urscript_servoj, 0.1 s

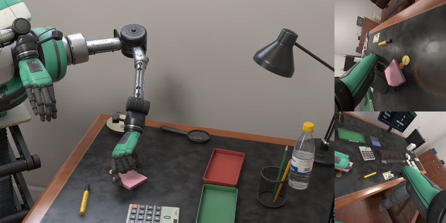R joints 130 19 -77 107 -101 102 -95, 468 45 274, 0 0 -100, 100 0 0, 96, tips 15 -12 123, 21 106 124, 4 106 125, -13 107 122, -28 104 102. L joints -38 103 40 113 107 -29 -61, 552 275 14, 41 11 -90, -28 96 -1, 48, tips 13 -4 124, 15 -89 125, 6 -45 63, -11 -43 56, -22 -42 51. Torso joints 119. Camera 1802 -448 986, -73 50 -46, 55 84 4
servoj([2.2729, 0.3287, -1.3372, 1.8598, -1.7569, 1.7793, -1.6579]) # right
rq_move(0) # right
set_thumb([0.015, -0.012, 0.123]) # right
set_index([0.021, 0.106, 0.124]) # right
set_middle([0.004, 0.106, 0.125]) # right
set_ring([-0.013, 0.107, 0.122]) # right
set_little([-0.028, 0.104, 0.102]) # right
servoj([-0.6646, 1.7954, 0.6928, 1.9766, 1.8607, -0.5121, -1.0602]) # left
rq_move(129) # left
set_thumb([0.013, -0.004, 0.124]) # left
set_index([0.015, -0.089, 0.125]) # left
set_middle([0.006, -0.045, 0.063]) # left
set_ring([-0.011, -0.043, 0.056]) # left
set_little([-0.022, -0.042, 0.051]) # left
set_torso([0.119])

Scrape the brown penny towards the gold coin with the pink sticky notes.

servoj([2.2734, 0.3279, -1.3374, 1.8588, -1.7572, 1.7795, -1.6584]) # right
servoj([-0.6653, 1.7945, 0.6919, 1.9768, 1.8653, -0.5185, -1.0667]) # left
rq_move(170) # left
set_thumb([0.018, -0.029, 0.122]) # left
set_index([0.017, -0.066, 0.124]) # left
set_middle([0.006, -0.044, 0.063]) # left
set_ring([-0.011, -0.043, 0.055]) # left
